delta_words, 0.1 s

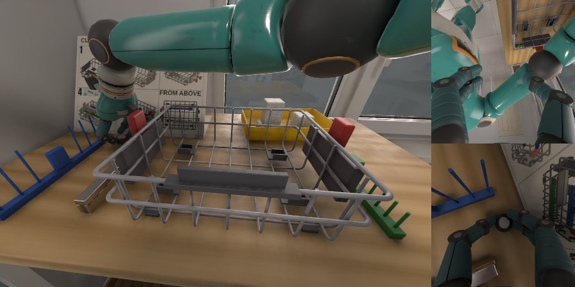R -257 199 376, -41 86 31, 40 -14 90, 22, tips 0 -21 145, 12 14 145, -12 23 147. L 0 -84 65, 61 79 -5, 27 -14 95, 72, tips 0 45 145, 12 -44 147, -12 -44 147. Base. Head -16 31. Camera 231, 0 51 86, 100 0 0

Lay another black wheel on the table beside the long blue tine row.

R down 13 near 2 cw 1 close 14t500503500i500501501m500494499 L right 0 open 1t500501500i500500500m500500500 B500500500
